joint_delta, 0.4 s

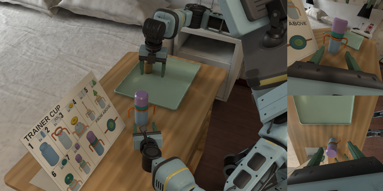R joints 119 23 -80 89 92 -101 159, 526 -87 236, 1 0 -100, -100 2 -1, 78. L joints 67 46 -63 96 139 -29 93, 530 85 84, 29 -94 -19, -96 -29 0, 66. Torso joints 410. Base. Camera 383 963 996, 13 -76 -64, -99 -17 0

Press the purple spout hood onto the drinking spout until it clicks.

R504546503550516495506500 L500508503506503496501500 T499 B500500500
